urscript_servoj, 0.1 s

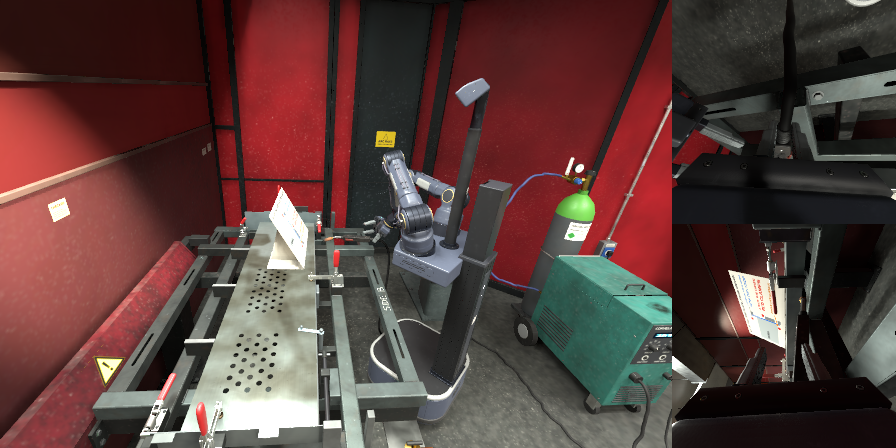R joints 20 80 -7 85 -95 -78 -85, 509 -71 70, 31 95 0, 6 -2 -100, 50. L joints -41 70 1 111 85 -43 -22, 400 -26 49, 47 18 -86, -42 90 -5, 19. Torso joints 575. Base. Camera -463 1313 836, 60 -69 -41, -74 -68 5
servoj([0.3407, 1.3907, -0.1178, 1.4876, -1.6531, -1.3665, -1.4869]) # right
rq_move(138) # right
servoj([-0.7187, 1.2238, 0.0193, 1.9317, 1.4817, -0.7424, -0.3914]) # left
rq_move(210) # left
set_torso([0.575])
set_base([0.000, 0.000, 0.0000])

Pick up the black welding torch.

servoj([0.3408, 1.3916, -0.1178, 1.4871, -1.6529, -1.3664, -1.4874]) # right
servoj([-0.7351, 1.2187, 0.0089, 1.9584, 1.4183, -0.7435, -0.3629]) # left
rq_move(255) # left
set_base([0.000, 0.000, -0.0003])
